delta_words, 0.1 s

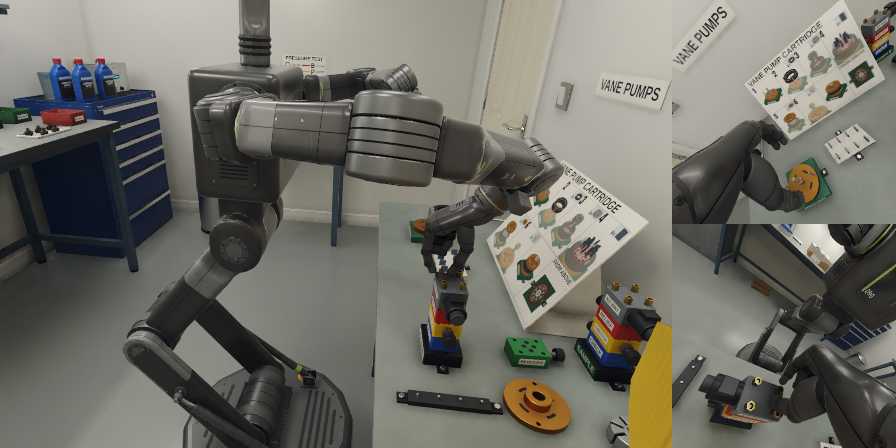R 204 361 618, 0 100 0, -95 0 31, 8, tips 15 31 125, 15 63 125, 7 44 74, -10 41 66, -21 39 60. L 265 283 1035, 0 100 0, -99 0 11, 72, tips 15 -3 125, 23 -90 126, 6 -91 126, -10 -40 66, -22 -39 59. Base. Camera 530, 2 41 91, 100 -4 0

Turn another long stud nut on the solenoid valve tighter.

R right 0 close 2t500503500i500498500m500500500r500500499l501500500 L right 0 tipaway 0 open 1t500501500i500500500m500500500r500500500l500500500 B500500500
